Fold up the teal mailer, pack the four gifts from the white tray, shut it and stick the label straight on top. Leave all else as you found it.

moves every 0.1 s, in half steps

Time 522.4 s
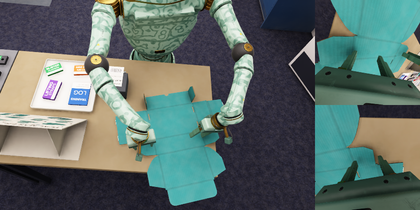C562 R500744327508600502402508480060e455676385 L560740339454588489414453480060e606684415

R498530502
R502522502
R509510503498500500500 L500498502
R521504505
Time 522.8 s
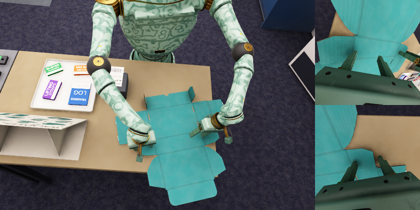C562 R501747327507600502402507480061e456679385 L560740340454588489414453480060e606684415

R530504507
R536502508
R536502508
R532502509
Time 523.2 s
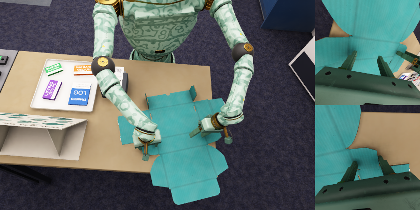C562 R506747328506600501402506480061e460679385 L561740340454588489414453480060e606684415

R521502507
hold
hold
L484502499
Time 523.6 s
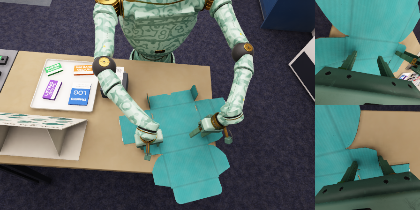C562 R508747329506600501402506480061e461679385 L560740339454588489414453480060e606684415

L467508495500502500500e474496490
L471512497
L486512498
L496514501
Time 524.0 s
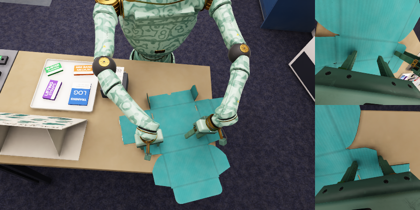C562 R508747329506600501402507480061e461679385 L555742339454588489414453481060e602684413

L498516500
hold
hold
L498514500
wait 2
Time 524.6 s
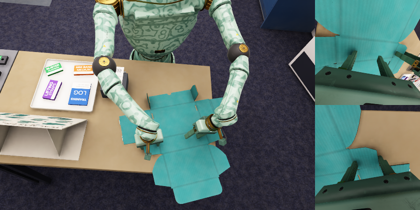C562 R508747329507600501402507479061e461679385 L555743339455589489413454481060e601684413

R511502502502498498500
R515502504
R515498504501498496500
R515494504
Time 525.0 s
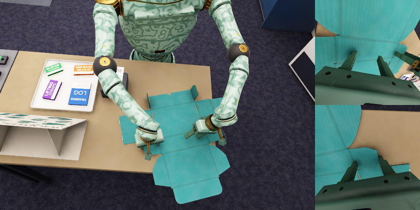C562 R508747329506600501403507478062e462679385 L555743339455589490413454480060e601684413

R514486502503500491500
R514480502504500487500
R512474502505500479500
R512470502506498473500
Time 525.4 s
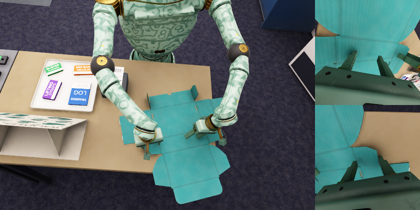C562 R509744329512599503403512479062e459678385 L556743339456589489413454480060e601684413

R515466504507498466500
R515462504508500462500
R514462502510500462500
R514464502510500462500e472504503
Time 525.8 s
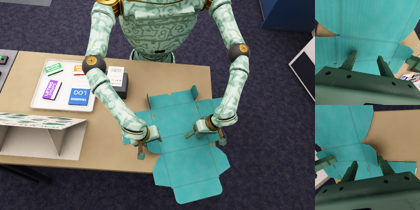C562 R512736330538592509410539480060e451679385 L556743339455589489413454480060e601684413

R517466503508500462500
R519468503508500462500
R523472504508500464500
R529480505507500470500
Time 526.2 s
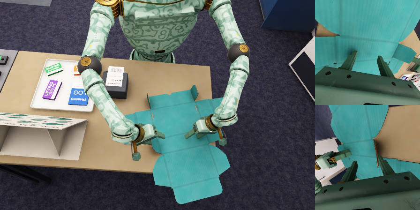C562 R516729331561578514424563483060e447682386 L556743339455589489413454480060e601684413

R534494507
R538508508500500500500
R542520509498500511500
R542528507497500517500
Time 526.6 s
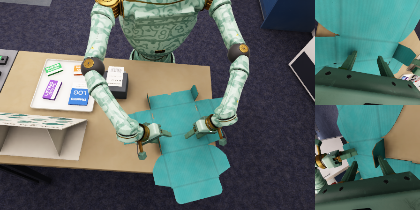C562 R524730332564576514426565483060e451683386 L556743339455589489413454480060e601684413

R540538508495500521500
R534544507495500521500
R523542504496500523500
R514538502495500521500
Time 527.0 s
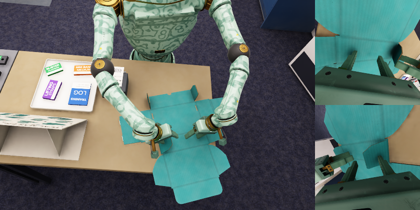C562 R531738334551585512417553481060e460683385 L556743339455589489413454480060e601684413

R506528501496500513500
R500520500
hold
hold
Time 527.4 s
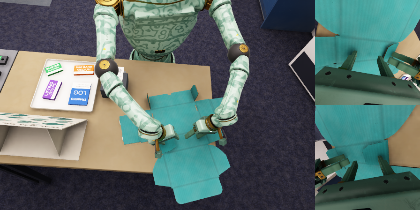C562 R531742334546588511414547480060e463684385 L556742339455589489413454480060e601684413

R500502498
hold
L500510502500500502500
R500508498 L519492507502500498500
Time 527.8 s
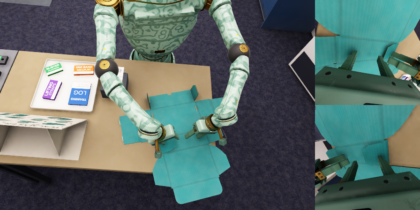C562 R531742334546588511414547480060e463684385 L556742339455589489413454480059e601684413

R500514498 L543476513503500493500
R498516500500500502500 L572476517503498491500
L588490520503500491500
L597500523503500491500
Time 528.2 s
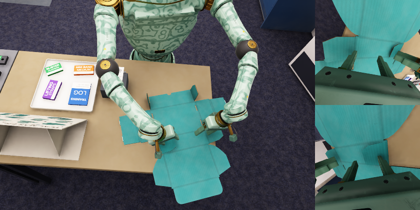C562 R531742334546588511414547481059e464684386 L569739342461592491411460479060e611681416

L593502521503500491500
L580510517503500491500
L557522513503500493500
L528538508e505510505
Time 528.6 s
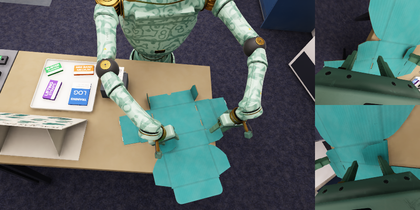C562 R531742334545588511414547481059e464684386 L585740346466594492409465479060e619681421

L504546501
L493532497
L498514498
hold
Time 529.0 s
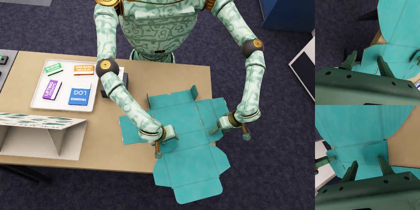C562 R531742334545588511414547481059e464684386 L586748346467594492409466478060e618684421

hold
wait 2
L499500496
hold
hold
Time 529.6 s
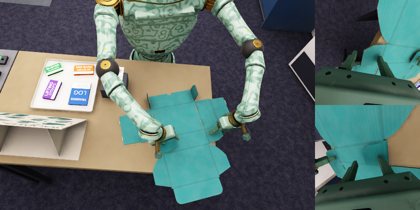C562 R531742334545588511414547481059e464684386 L586747346467594492409466478060e617684421

hold
L491500495
L481500495
L477500494
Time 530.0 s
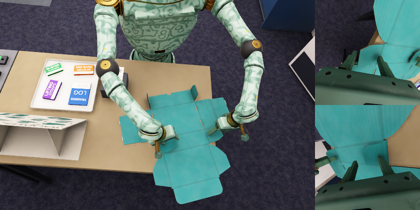C562 R531742334545588511414547481059e464684386 L584747345467594492409466478060e616684420

L481496495
L485486494499500504500
L489476496497500509500
L489468498498500512500
